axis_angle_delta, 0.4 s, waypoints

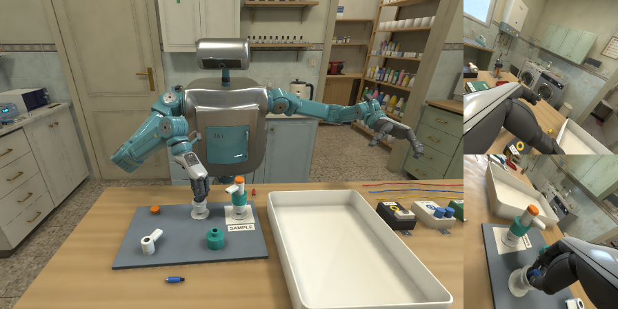R 527 -135 88, 1 -1 -100, 87 50 0, 10, tips 16 33 124, 24 58 125, 6 57 125. L 560 460 228, 70 -60 -38, -65 -76 0, 96, tips 15 11 123, 21 -104 125, 4 -105 125. Camera 1135 -111 518, -89 12 -44, 13 99 0

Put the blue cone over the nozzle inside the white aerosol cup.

right position: 0.0 0.0 0.1; gripper: 1.5; thumb: 0.0 -0.2 0.0; index: 0.0 0.4 0.0; middle: 0.0 0.2 0.0
left position: 0.9 -6.3 -2.7; rotation: 0.04 0.16 0.99 6.9; gripper: 6.3; thumb: 0.0 -2.0 0.1; index: 0.0 2.0 0.1; middle: 0.0 2.0 0.0
